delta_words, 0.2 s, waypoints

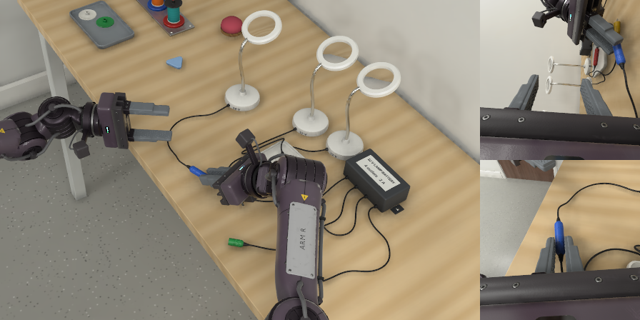R -18 1071 940, -67 54 51, 61 1 79, 13. L -107 980 993, 100 -4 -7, 4 100 3, 60. Camera 1106, 3 74 68, 100 -4 0

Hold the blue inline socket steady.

R left 1 down 13 tipaway 1 tipright 1 close 13 L down 1
